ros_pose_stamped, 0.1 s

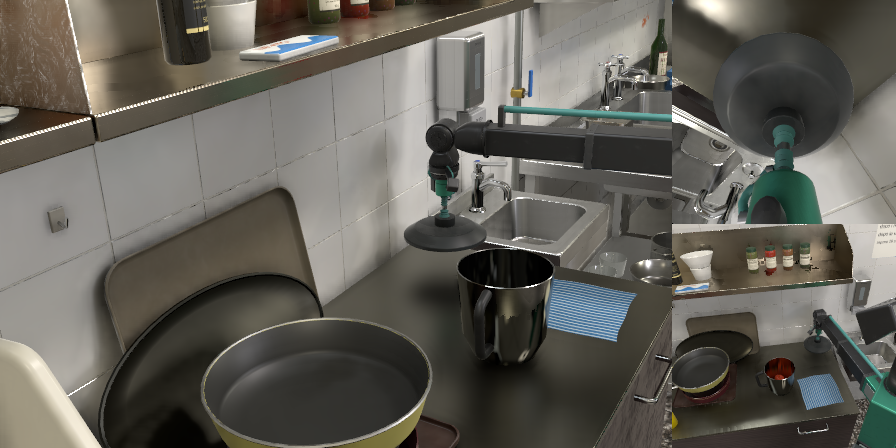R 571 714 125, 0 0 -100, -14 99 0, 0. Camera -1008 1220 762, 92 -15 -36, -18 -98 -6
pose: {position: {x: 0.5711, y: 0.7142, z: 0.1248}, orientation: {x: 0.070, y: -0.998, z: 0.000, w: 0.000}}
gripper: {position: 0.0000}

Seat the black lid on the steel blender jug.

pose: {position: {x: 0.5363, y: 0.7155, z: 0.1650}, orientation: {x: 0.095, y: -0.995, z: 0.000, w: 0.000}}
